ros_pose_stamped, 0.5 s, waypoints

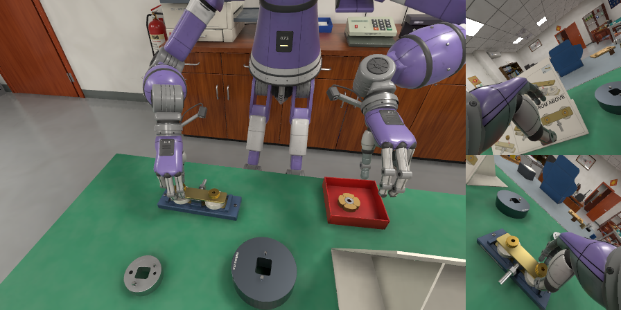R 523 -211 63, 0 -2 -100, 97 22 -1, 35, tips 14 22 124, 24 71 125, 6 71 125, -10 41 65. L 530 218 172, 42 2 -91, -88 -22 -41, 66, tips 15 -6 124, 24 -87 126, 6 -87 125, -10 -40 66. Base. Camera 912 40 534, -74 -20 -65, -22 97 -5
right_pose: {position: {x: 0.5231, y: -0.2112, z: 0.0628}, orientation: {x: 0.623, y: 0.782, z: -0.009, w: 0.005}}
right_gripper: {position: 0.0347}
right_thumb: {thumb_x: 0.0144, thumb_y: 0.0216, thumb_z: 0.1242}
right_index: {index_x: 0.0238, index_y: 0.0710, index_z: 0.1250}
right_middle: {middle_x: 0.0065, middle_y: 0.0715, middle_z: 0.1254}
right_ring: {ring_x: -0.0098, ring_y: 0.0407, ring_z: 0.0645}
left_pose: {position: {x: 0.5296, y: 0.2176, z: 0.1721}, orientation: {x: -0.765, y: 0.608, z: -0.160, w: 0.143}}
left_gripper: {position: 0.0663}
left_thumb: {thumb_x: 0.0147, thumb_y: -0.0059, thumb_z: 0.1242}
left_index: {index_x: 0.0239, index_y: -0.0875, index_z: 0.1256}
left_middle: {middle_x: 0.0059, middle_y: -0.0870, middle_z: 0.1252}
left_ring: {ring_x: -0.0099, ring_y: -0.0401, ring_z: 0.0655}
base: {forward: 0.0000, left: 0.0000, turn_left: 0.000}

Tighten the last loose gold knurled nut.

right_pose: {position: {x: 0.5241, y: -0.2117, z: 0.0639}, orientation: {x: 0.140, y: 0.990, z: -0.005, w: 0.000}}
right_gripper: {position: 0.0338}
right_thumb: {thumb_x: 0.0149, thumb_y: 0.0222, thumb_z: 0.1242}
right_index: {index_x: 0.0238, index_y: 0.0705, index_z: 0.1250}
right_middle: {middle_x: 0.0065, middle_y: 0.0707, middle_z: 0.1253}
right_ring: {ring_x: -0.0098, ring_y: 0.0407, ring_z: 0.0649}
left_pose: {position: {x: 0.5296, y: 0.2176, z: 0.1720}, orientation: {x: -0.765, y: 0.608, z: -0.160, w: 0.144}}
left_gripper: {position: 0.0661}
left_thumb: {thumb_x: 0.0148, thumb_y: -0.0060, thumb_z: 0.1243}
left_index: {index_x: 0.0239, index_y: -0.0873, index_z: 0.1256}
left_middle: {middle_x: 0.0059, middle_y: -0.0864, middle_z: 0.1252}
left_ring: {ring_x: -0.0099, ring_y: -0.0403, ring_z: 0.0653}
